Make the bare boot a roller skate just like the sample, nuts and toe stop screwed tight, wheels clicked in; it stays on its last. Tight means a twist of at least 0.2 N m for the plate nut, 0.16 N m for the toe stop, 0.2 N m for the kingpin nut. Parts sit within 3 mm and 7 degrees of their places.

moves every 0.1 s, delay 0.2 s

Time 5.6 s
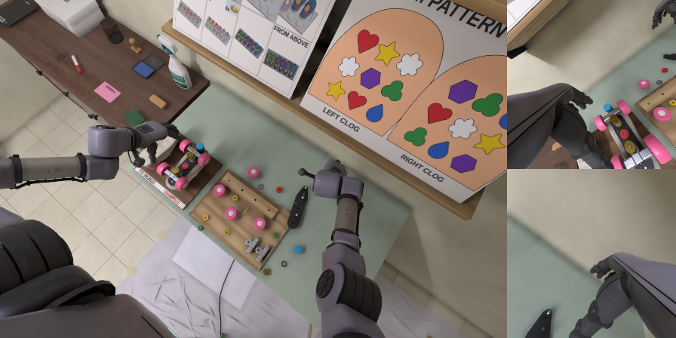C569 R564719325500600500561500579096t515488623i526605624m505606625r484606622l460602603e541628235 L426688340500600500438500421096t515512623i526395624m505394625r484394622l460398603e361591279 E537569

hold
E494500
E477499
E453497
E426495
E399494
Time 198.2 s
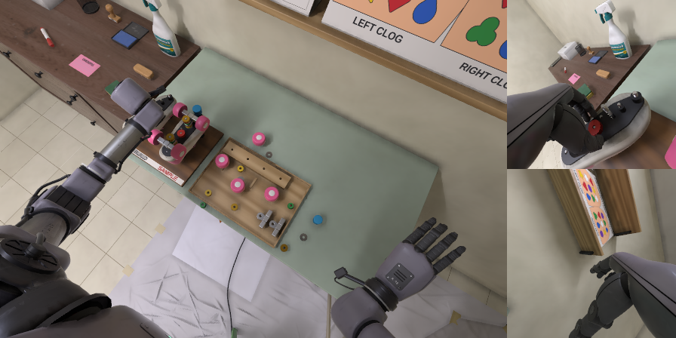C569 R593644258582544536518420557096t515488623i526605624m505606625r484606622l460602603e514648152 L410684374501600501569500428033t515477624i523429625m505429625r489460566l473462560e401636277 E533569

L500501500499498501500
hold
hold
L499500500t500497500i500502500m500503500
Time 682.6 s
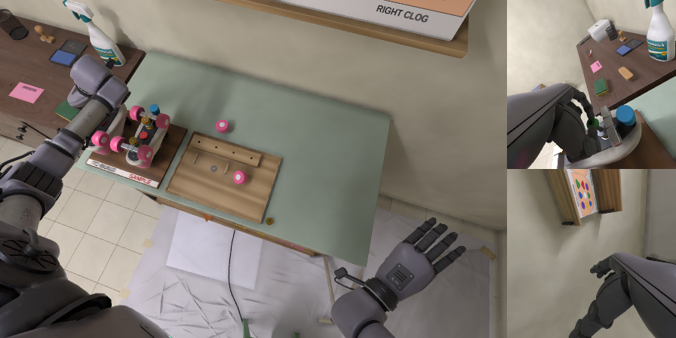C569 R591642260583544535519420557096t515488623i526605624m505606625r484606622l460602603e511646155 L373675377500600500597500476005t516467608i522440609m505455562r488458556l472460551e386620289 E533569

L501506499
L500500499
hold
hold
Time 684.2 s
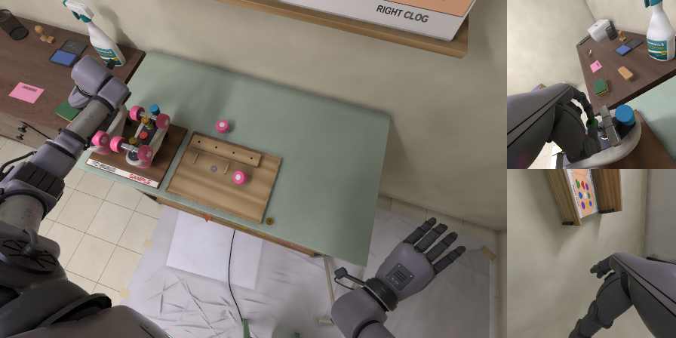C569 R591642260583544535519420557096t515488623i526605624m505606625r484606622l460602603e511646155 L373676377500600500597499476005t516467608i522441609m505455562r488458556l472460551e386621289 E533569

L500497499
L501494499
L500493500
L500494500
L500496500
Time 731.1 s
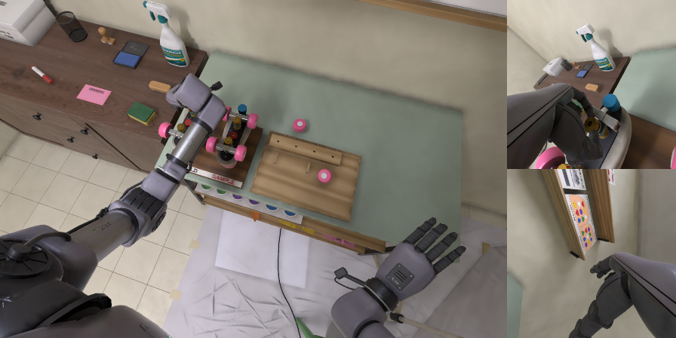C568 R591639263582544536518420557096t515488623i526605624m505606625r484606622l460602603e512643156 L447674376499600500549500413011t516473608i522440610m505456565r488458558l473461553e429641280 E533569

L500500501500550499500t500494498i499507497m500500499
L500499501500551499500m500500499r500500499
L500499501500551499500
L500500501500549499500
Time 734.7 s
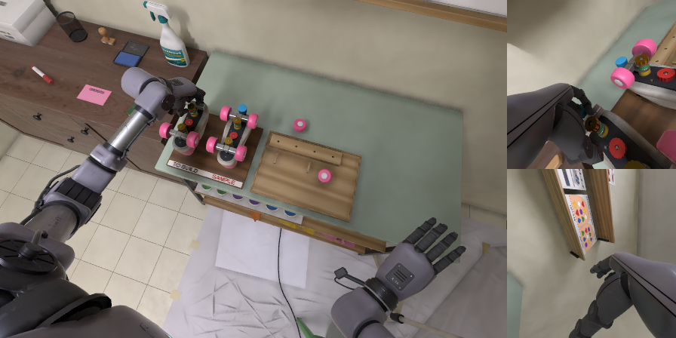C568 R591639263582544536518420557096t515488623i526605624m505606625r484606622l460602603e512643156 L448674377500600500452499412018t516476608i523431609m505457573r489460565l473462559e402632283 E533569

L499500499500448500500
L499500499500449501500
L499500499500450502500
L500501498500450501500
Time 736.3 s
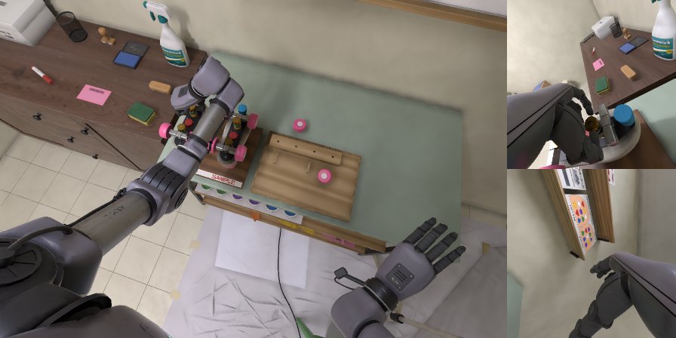C568 R591639263582544536518420557096t515488623i526605624m505606625r484606622l460602603e512643156 L447674375500600500599500484015t516475608i523434609m505457574r489460566l473462559e448632294 E533569

Lt500502500i500505500
Lt500501499i500501499
Lt500497499i500503498m500500499r500500498l500500499
Lt500493498i500504497m500500497r500500497l500500497
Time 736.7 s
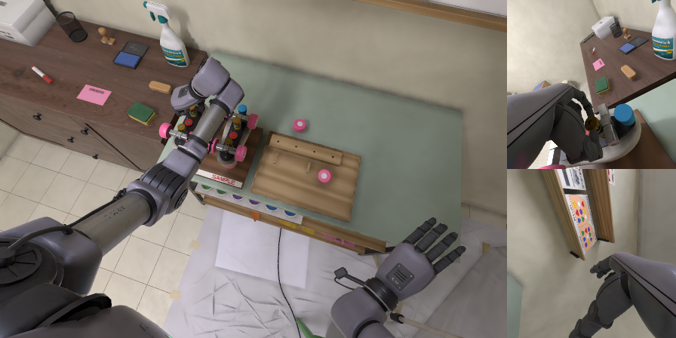C568 R591639263582544536518420557096t515488623i526605624m505606625r484606622l460602603e512643156 L447674375499600500599501484013t516475608i522437610m505457574r489460566l473462559e448632293 E533569

L501500500500510500500t500493498i499505497
L500500501500530499500t500493498i499507498m500500497r500500497
L499500501500544499500m500500497r500500497l500500498
L499500501501549500500m500500497l500500498
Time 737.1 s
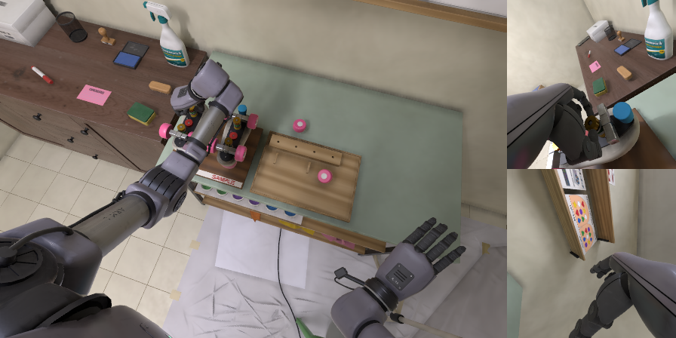C568 R591639263582544536518420557096t515488623i526605624m505606625r484606622l460602603e512643156 L447674375500600500593500464010t515472608i522437609m505457571r489460563l473462556e444635289 E533569

L500500501501550500500t501493498m500500497r500500497l500500498
L500500501500551500500i499507497m500500497l500499498
L501500502500550499500m500500497r500499497l500499498
L501500502500551499500
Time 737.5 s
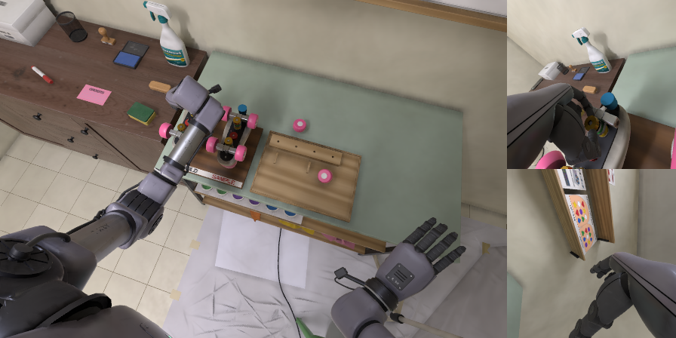C568 R591639263582544536518420557096t515488623i526605624m505606625r484606622l460602603e512643156 L447674376499600500544500410010t515472608i522438609m505457567r489460559l473462554e427641279 E533569

L501500501500551499500t502494498m500499497r500499498l500499498
L501500501500551499500
L501500501500551498500
L502500500500549498500m500499499r500498499l500499499
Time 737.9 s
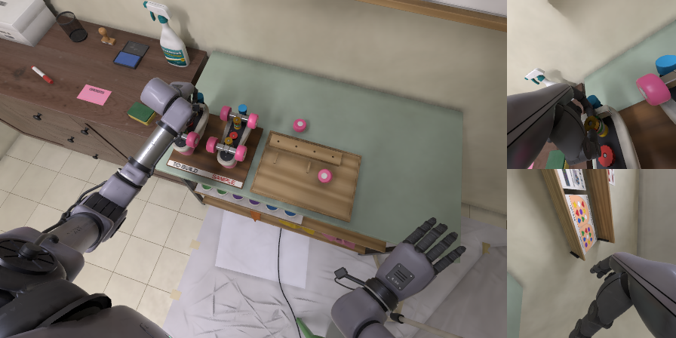C568 R591639263582544536518420557096t515488623i526605624m505606625r484606622l460602603e512643156 L447674377498600500470499405010t515472608i522438609m505456563r488459557l472460551e407635280 E533569

L502499500500547498500
L502499500499546499500
L501499500499547499500
L501500500500547499500
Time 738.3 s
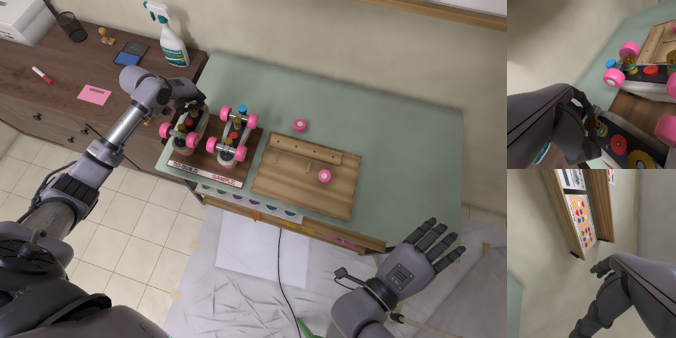C568 R591639263582544536518420557096t515488623i526605624m505606625r484606622l460602603e512643156 L448674377499600500414499449011t515472608i522438609m505455563r488457556l472460551e400626290 E533569

L501500500500548500500
L501500499500549500500
L500500499499548500500
L500500499499541501500
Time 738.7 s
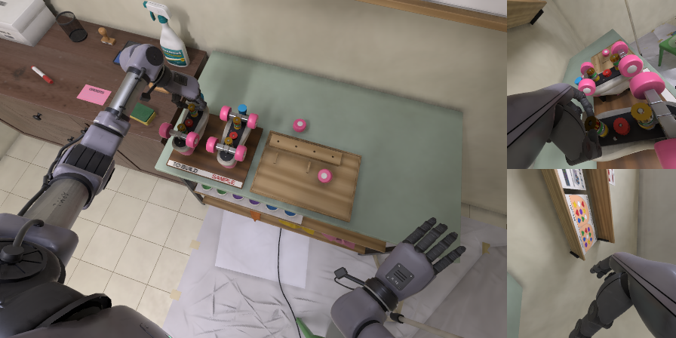C568 R591639263582544536518420557096t515488623i526605624m505606625r484606622l460602603e512643156 L449674377500600501402500520011t515472608i522438609m505455562r488457556l472460551e415619306 E533569

L501500499500536501500
L500499498500524501500
L500499499
hold
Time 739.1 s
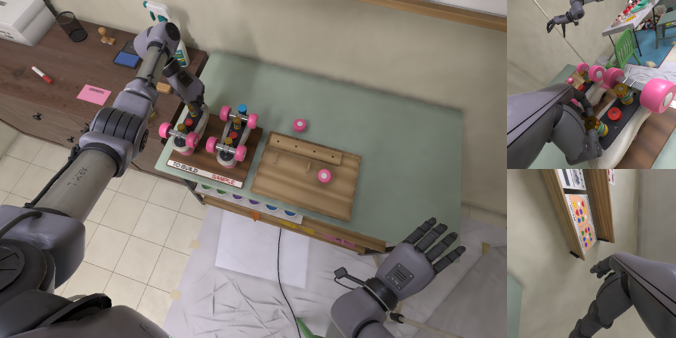C568 R591638263582544536518420557096t515488623i526605624m505606625r484606622l460602603e512643156 L449674376502600501425501566011t516472608i522438609m505455562r488457556l472460551e433608318 E533569

hold
hold
hold
hold
L499500499
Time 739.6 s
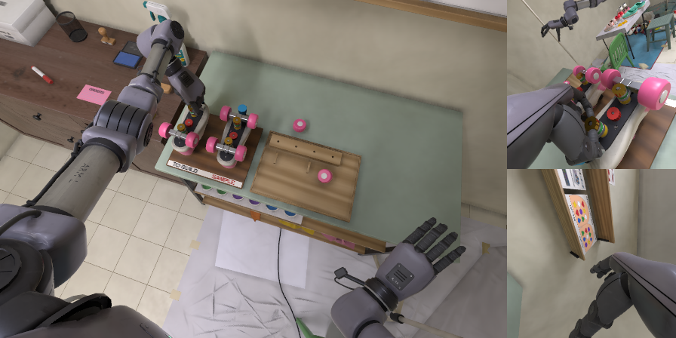C568 R591639263582544536518420557096t515488623i526605624m505606625r484606622l460602603e512643156 L449674376501600500426500567011t515472608i522438609m505455562r488457556l472460551e434607318 E533569

hold
hold
L499500500t502494498i500505497
L499500500500496500500t501498499i500502499
L499501501500482501500t500501500i500499500
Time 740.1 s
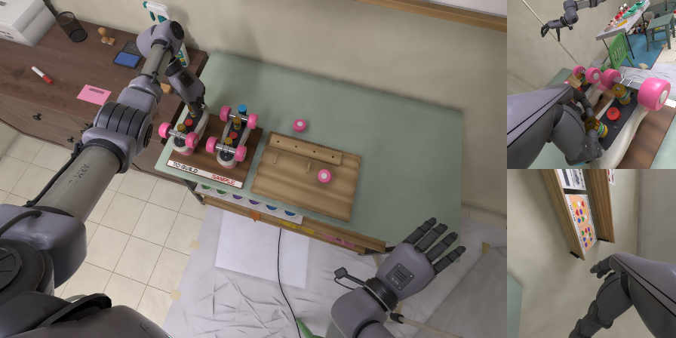C568 R591639263582544536518420557096t515488623i526605624m505606625r484606622l460602603e512643156 L449674376500600500426500567011t515472608i522438609m505455562r488457556l472460551e434607318 E533569

L498501501500467501500
L498501501500458500500t500501500
L499500501500454499500t500502500i500499500
L499499501500451498500t500503500i500498500
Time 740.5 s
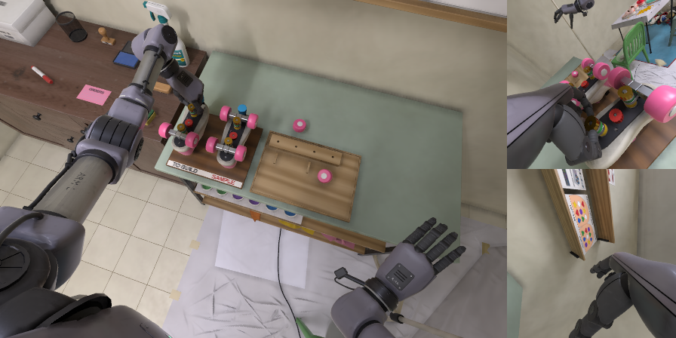C568 R591639263582544536518420557096t515488623i526605624m505606625r484606622l460602603e512643156 L449674377498600500407498538013t515473608i522437609m505455562r488457556l472460551e419618308 E533569

L499499501500451498500t500504500i500496500
L499500500501453499500t500502500
L500501500501454499500m500500501r500500501l500500501
L499501499501454499500t500499500i500498500m500501504r500501503l500501503
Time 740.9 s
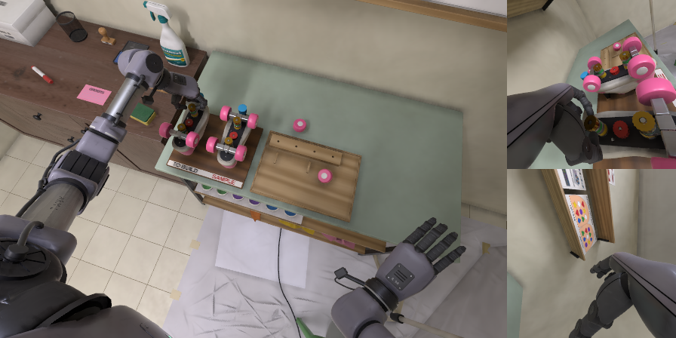C568 R591639263582544536518420557096t515488623i526605624m505606625r484606622l460602603e512643156 L448674377499600499406498467018t515477608i523433610m505455562r488457556l472460551e401625293 E533569

L499501500501454499500
L499501500501452500500r500501502
L499501499501451500500
L499501499501450501500
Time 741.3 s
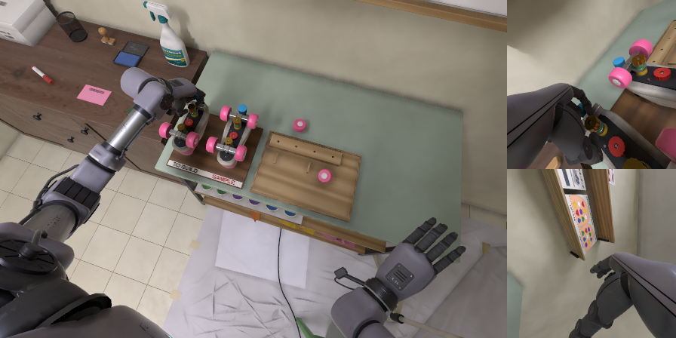C568 R591639263582544536518420557096t515488623i526605624m505606625r484606622l460602603e512643156 L447674377500600499449499414018t515476608i523432609m505456566r488458558l472460553e403633282 E533569

L499501499500450501500
L500501499500450501500
L500501498500450501500
L501501498499449501500
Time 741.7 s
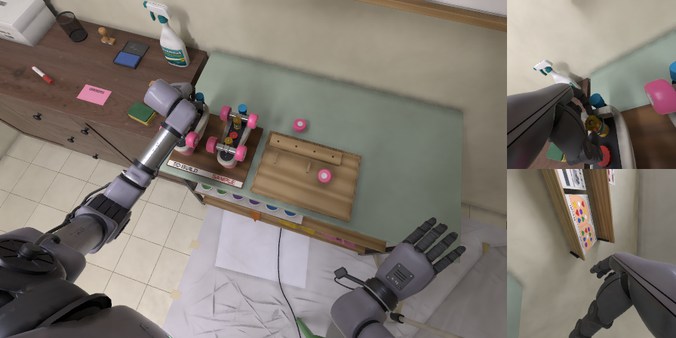C568 R591639263582544536518420557096t515488623i526605624m505606625r484606622l460602603e512643156 L447674376501600500521500402018t515476608i523431609m505456566r488458559l472460553e422640278 E533569

L501501498499451502500
L501501498499451502500
L501500498499451501500i500500501
L501499500500465501500m500500502r500501502l500501502
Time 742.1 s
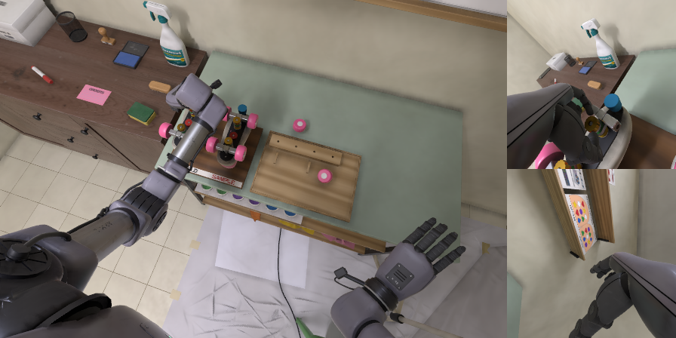C568 R591639263582544536518420557096t515488623i526605624m505606625r484606622l460602603e512643156 L447675376501600500582499443018t515476608i523431609m505456566r488458559l472460553e441638286 E533569

L501499500500486501500m500501505r500501505l500501504
L500500499499496501500m500501505r500501505l500501504
hold
Lm500500502r500500502l500501502
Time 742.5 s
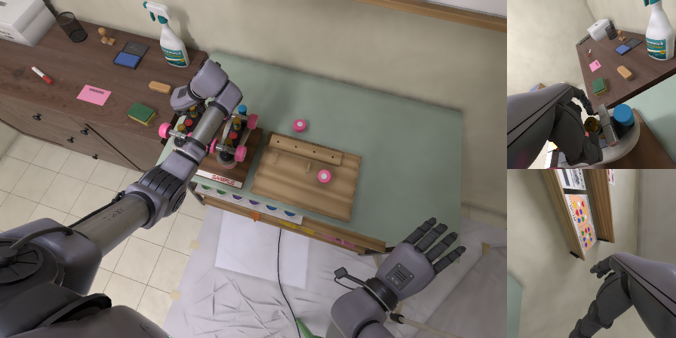C568 R591639263582544536518420557096t515488623i526605624m505606625r484606622l460602603e512643156 L447674375501600501598500480018t515476608i523431610m505456570r489459562l473461556e447633292 E533569

Lm500500502
hold
Lt501498500i500503499m500500502r500500502l500500501
Lt501495500i500506499
hold
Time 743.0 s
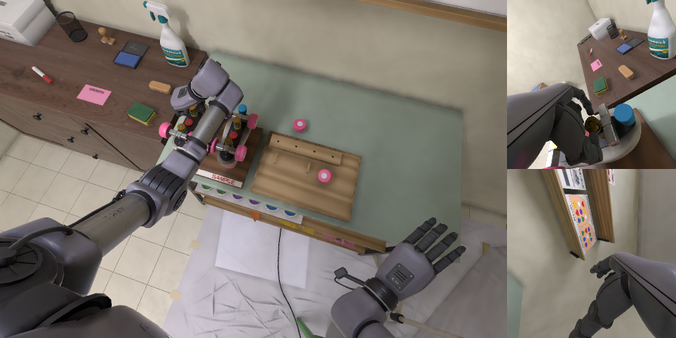C568 R591639263582544536518420557096t515488623i526605624m505606625r484606622l460602603e512643156 L447674375500600500598500481017t515476608i523431610m505457573r489459565l473462559e447633293 E533569

Lt500501500i499505500
Li500504500
Lt500499499i500501499m500500499r500500499
Lt501494498i500502498m500500497r500500497l500500498
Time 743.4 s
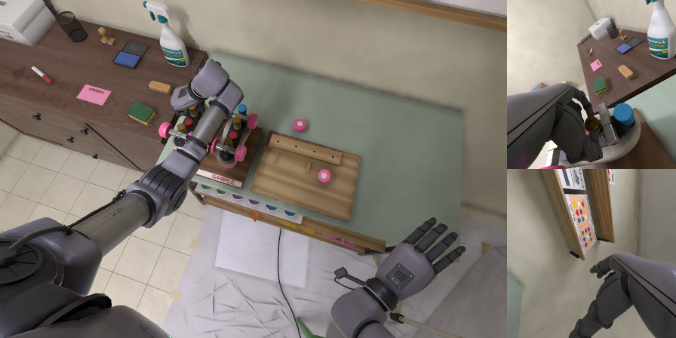C568 R591639263582544536518420557096t515488623i526605624m505606625r484606622l460602603e512643156 L447674375500600500598500481013t515475608i522437610m505457574r489460566l473462560e447633293 E533569

Lt501495499i500501499
L500500500500506500500i500503499m500500497r500500497l500500497
L499500501500525500500m500500497r500500497
L499500502500543500500m500500497l500500498
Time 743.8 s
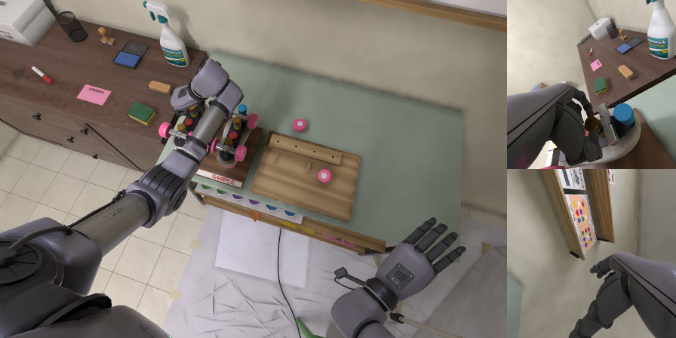C568 R591639263582544536518420557096t515488623i526605624m505606625r484606622l460602603e512643156 L448674375500600500598500480012t515474608i522437609m505457572r489459564l473462558e447633292 E533569

L499500501500549500500t500496499i500503499m500500497r500500497l500500498
L499500502501550500500t500495499i500504499m500500497r500500497l500500498
L499500502501550499500i500505498m500500497l500500498
L500499502500551499500t500494498m500500497r500499498l500499498
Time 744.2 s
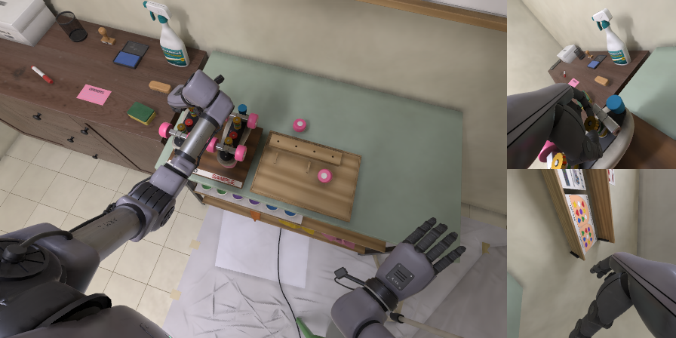C568 R591639263582544536518420557096t515488623i526605624m505606625r484606622l460602603e512643156 L447674376499600499568500426011t516473608i522439609m505457568r489459560l473462555e433640281 E533569

L502499502500552499500t500492497i500505498r500499498l500499498
L503500502501551499500t500494498i500503499m500499498l500499498
L502500501500550498500i500503499r500499498
L501499500500550499500t501496499i500504499m500499498l500499499
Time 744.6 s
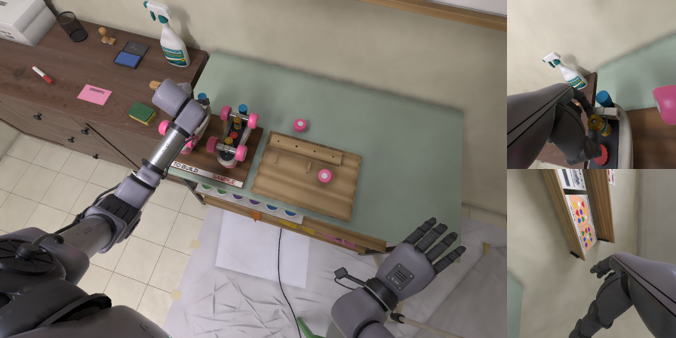C568 R591639263582544536518420557096t515488623i526605624m505606625r484606622l460602603e512643156 L447674377499600500498500400007t515471607i522441608m505457565r488459557l473461553e412638279 E533569

L501500500500549499500m500499499r500499499l500499499
L501500500499546499500t501496499i500506498l500499499
L500500499500494500500i499506498
Lt500496500i499506498
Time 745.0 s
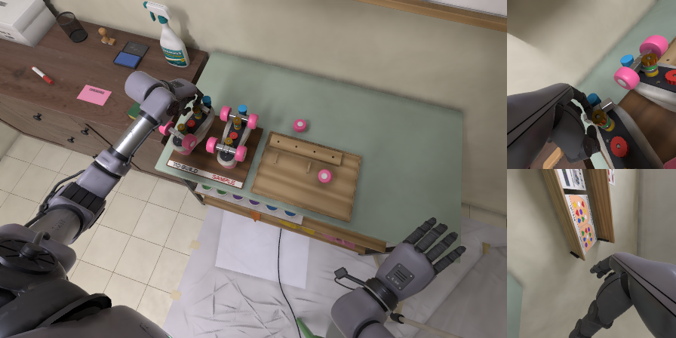C568 R591639263582544536518420557096t515488623i526605624m505606625r484606622l460602603e512643156 L448675377499600500430499428002t516466606i522443608m505455563r488457556l472460551e400628287 E533569

Lt500497500i500504499
Lt500497500i500504500
Lt500497500i500504500
Lt500496499
